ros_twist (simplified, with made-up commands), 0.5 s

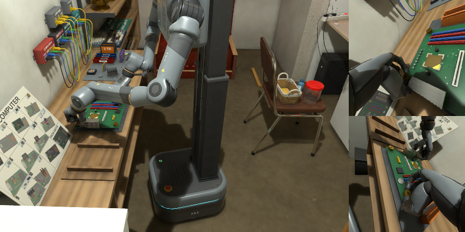R 342 -36 30, 1 -1 -100, 87 49 0, 6, tips 17 30 108, 25 63 108, 6 44 72, -13 40 64. L 556 106 30, 0 0 -100, -63 78 0, 5, tips 15 -32 107, 25 -63 108, 6 -44 70, -13 -40 62. Base. Camera 366 1248 872, -18 -78 -60, -97 23 0

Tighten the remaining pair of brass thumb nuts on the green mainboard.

right_twist: {linear: {x: -0.004, y: -0.002, z: -0.001}, angular: {x: 0.01, y: -0.01, z: -1.51}}
right_gripper: {position: 0.004}
right_thumb: {thumb_x: -0.002, thumb_y: -0.011, thumb_z: 0.003}
right_index: {index_x: 0.000, index_y: 0.007, index_z: 0.003}
right_middle: {middle_x: 0.000, middle_y: -0.001, middle_z: -0.004}
right_ring: {ring_x: 0.000, ring_y: -0.001, ring_z: -0.005}
left_twist: {linear: {x: 0.001, y: -0.007, z: 0.001}, angular: {x: 0.01, y: 0.00, z: -1.52}}
left_gripper: {position: 0.000}
left_thumb: {thumb_x: -0.001, thumb_y: 0.020, thumb_z: 0.011}
left_index: {index_x: 0.002, index_y: -0.018, index_z: 0.011}
left_middle: {middle_x: 0.000, middle_y: 0.000, middle_z: -0.008}
left_ring: {ring_x: 0.000, ring_y: -0.002, ring_z: -0.007}
cmd_vel: {linear: {x: 0.000, y: 0.000}, angular: {z: 0.002}}
